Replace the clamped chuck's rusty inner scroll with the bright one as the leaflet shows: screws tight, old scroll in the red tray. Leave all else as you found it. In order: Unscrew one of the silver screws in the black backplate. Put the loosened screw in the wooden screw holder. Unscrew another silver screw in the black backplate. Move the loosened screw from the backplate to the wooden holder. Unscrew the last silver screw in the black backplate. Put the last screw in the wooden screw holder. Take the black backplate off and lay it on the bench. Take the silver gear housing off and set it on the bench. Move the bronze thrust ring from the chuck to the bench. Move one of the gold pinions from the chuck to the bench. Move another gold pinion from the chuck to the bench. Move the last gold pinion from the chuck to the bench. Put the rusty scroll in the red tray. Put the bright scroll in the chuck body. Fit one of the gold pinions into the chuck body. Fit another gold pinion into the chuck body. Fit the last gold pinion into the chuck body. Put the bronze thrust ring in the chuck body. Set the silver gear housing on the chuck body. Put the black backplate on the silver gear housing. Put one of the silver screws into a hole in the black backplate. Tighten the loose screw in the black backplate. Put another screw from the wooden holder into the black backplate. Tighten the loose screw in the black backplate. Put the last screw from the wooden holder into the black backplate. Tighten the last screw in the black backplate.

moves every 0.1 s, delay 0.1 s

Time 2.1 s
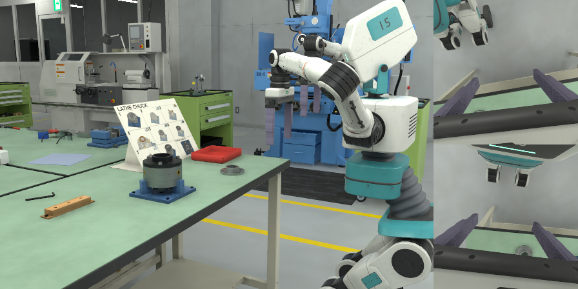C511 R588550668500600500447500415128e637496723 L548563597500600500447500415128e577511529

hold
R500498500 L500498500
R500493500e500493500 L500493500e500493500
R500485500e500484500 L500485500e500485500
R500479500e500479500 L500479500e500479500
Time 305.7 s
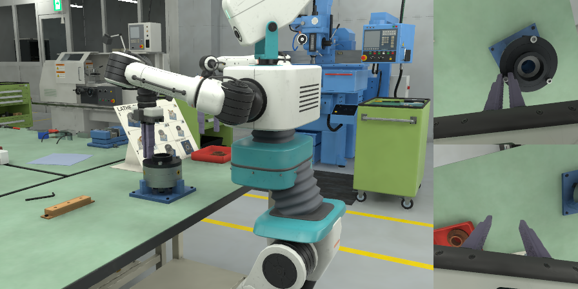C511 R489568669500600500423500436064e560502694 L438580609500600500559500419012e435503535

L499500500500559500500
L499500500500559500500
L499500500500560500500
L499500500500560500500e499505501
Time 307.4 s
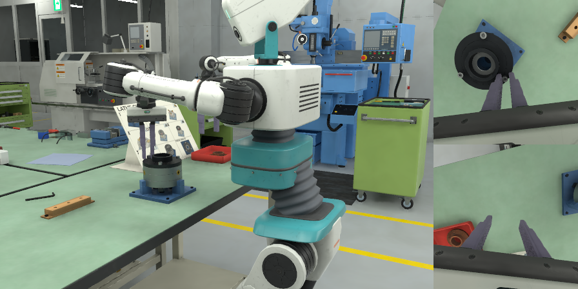C511 R489568669500600500423500436064e560502694 L437580609500600500411500455017e434509534

L501500500500441500500
L500500500500440500500e502492501
L500500500500440500500
L500499500500441500500
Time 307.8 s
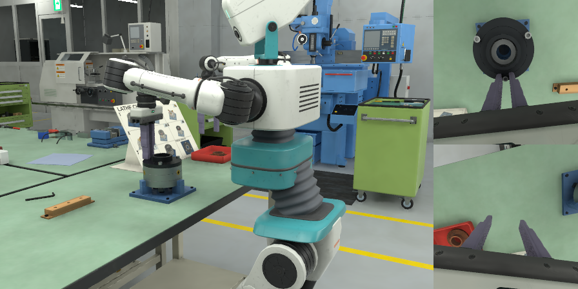C511 R489568669500600500424500436064e560502694 L437580609500600500468500405017e434507534

L500500500500441500500
L500500500500441500500e503490501
L500500500500441500500
L500499500500441500500
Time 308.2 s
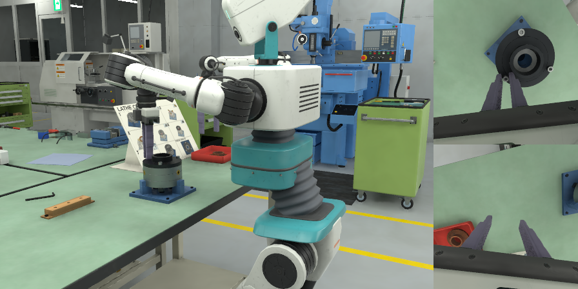C511 R489568669500600500424500436064e560502694 L438580609500600499563500422017e436502535

L500500500500440500500
L500500500500440500500
L500500500500441500500
L500500500500441501500e504489501
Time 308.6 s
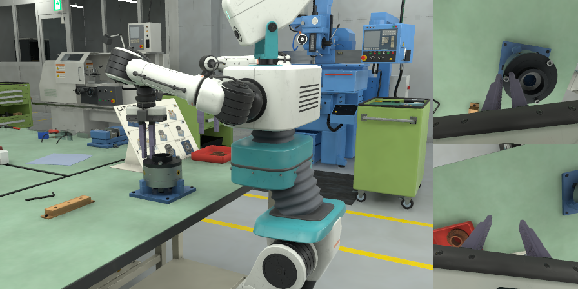C511 R489568669500600500424500436064e560502694 L438580609501600499600499490017e437500535

L500500500500441501500
L500499500500441500500
L500500500500441500500e505489502
L500500500500441501500
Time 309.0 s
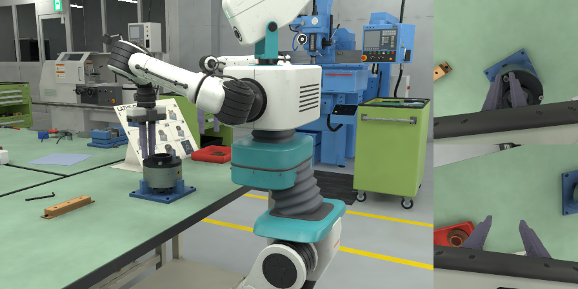C511 R489568669500600500424500436064e560502694 L437580609501600500570500572017e438496536

L501500500500441501500
L500500500500440500500
L499499500500444500483
L500499500500466500500e506490502
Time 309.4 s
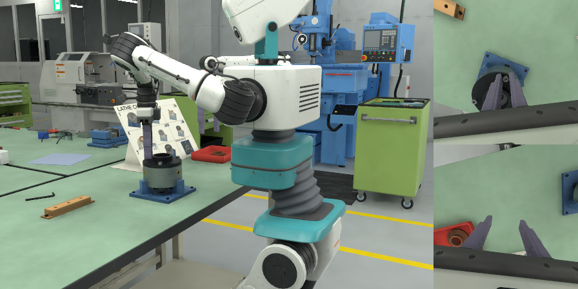C511 R489568669500600500424500436064e560502694 L438580609500600500478500598017e441490538

L501500500500488500500
hold
hold
hold
L500500500500505500500
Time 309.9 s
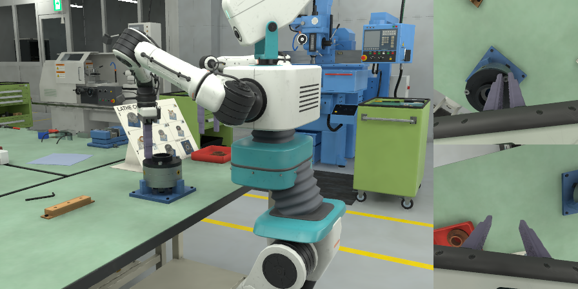C511 R489568669500600500424500436064e560502694 L438580609500600500468500595012e442489538

L500500500500525500500
L500500500500547500500
L500500500500557500500
L500500500500559499500
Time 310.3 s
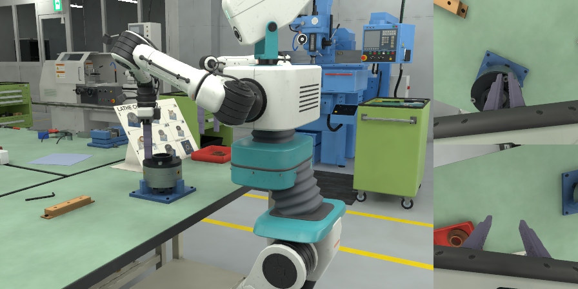C511 R489568670500600500423500436064e560502694 L438580609500600500505500600012e441491537

L500500500500559499500
L500500500500559500500e495510497
L500500500500560500500
L500500500500560499500
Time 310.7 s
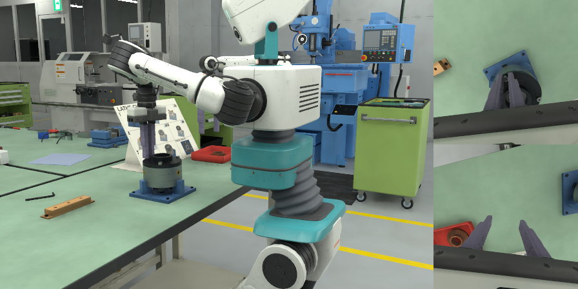C511 R489568670500600500423500436064e560502694 L438580609500600500581500559012e438496536

L499500500500559499500e497507498
L499500499500559500500
L499500499500559500500
L499500500500559500500
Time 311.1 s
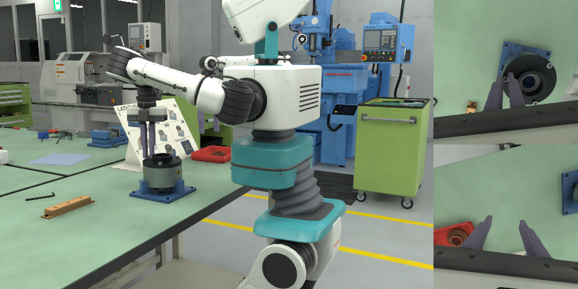C511 R489568670500600500423500436064e560502694 L438580609500600500596500473012e437500535

L499500500500559500500
L499501500500559500500
L498501500500559500500e499504500
L498501500500559500500
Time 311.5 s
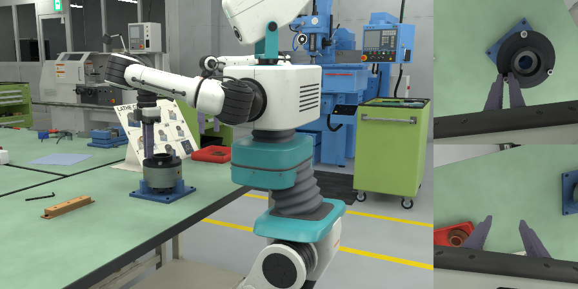C511 R489568669500600500424500436064e560502694 L438580609500600500539500408012e435504535

L498501500500559500500
L498501500500559500500
L498501500500559500500
L498501501500559500500
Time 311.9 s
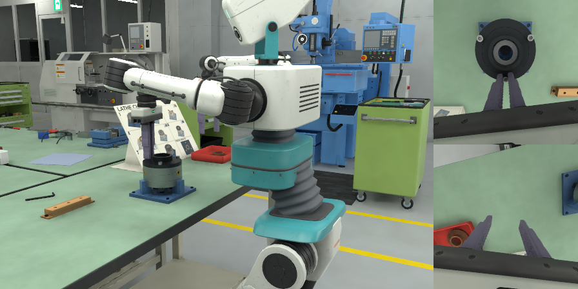C511 R489568669500600500423500436064e560502694 L438580609500600500453500412012e434507534

L499501501500560500500e500502500
L499501501501556500510
L499501501501534500505
L499501501500512501500
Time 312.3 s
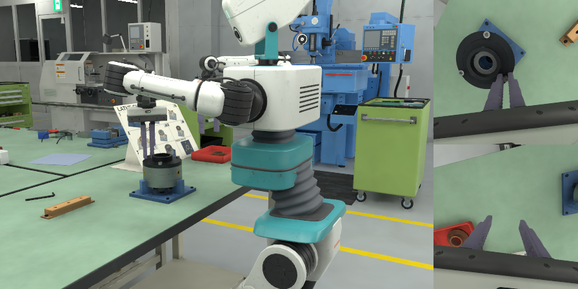C511 R489568669500600500424500436064e560502693 L438580609500600500402500480012e434509534

hold
hold
hold
hold
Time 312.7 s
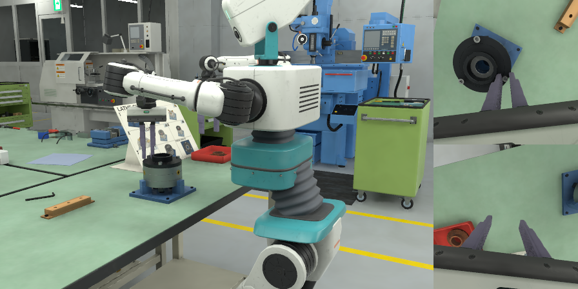C511 R489568670500600500423500436064e560502694 L438580609500600500400500491017e434509534

hold
L500500500501475500500
L500500500501450500500
L500500500500441500500
L500499500500441500500
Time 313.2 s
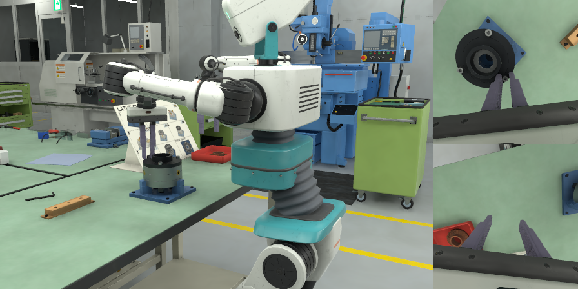C511 R489568669500600500424500436064e560502693 L438580609499600501411500455017e434509534

L500499500500441500500e502491501
L500500500500441500500
L500500500500440500500
L500500500501440500500
